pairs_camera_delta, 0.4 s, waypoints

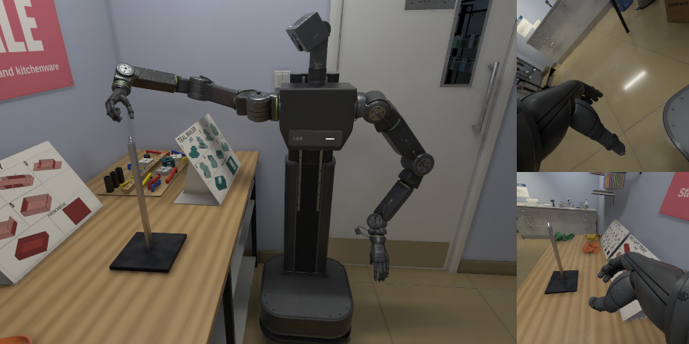R -470 -194 1090, 48 88 -2, -54 28 -79, 36, tips 13 15 104, 20 63 105, 5 64 105, -8 34 56, -18 33 50. L 481 410 1288, 2 92 39, 10 -39 91, 81, tips 13 10 103, 18 -89 104, 3 -90 105, -11 -90 102, -24 -88 86. Base. Camera 1386, -2 -92 -39

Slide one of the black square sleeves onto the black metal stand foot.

R: position x=-75 y=+41 z=+109 rotation rx=+6.7 ry=+27.2 rz=+7.1 grip=+1 thumb thumb_x=+0 thumb_y=+0 thumb_z=+0 middle middle_x=+0 middle_y=-1 middle_z=+0 ring ring_x=+0 ring_y=-1 ring_z=+0 little little_x=+0 little_y=+1 little_z=+0 | L: position x=+0 y=+0 z=+0 thumb thumb_x=+0 thumb_y=+0 thumb_z=+0 | base forward=+0 left=+0 turn_left=+0.0
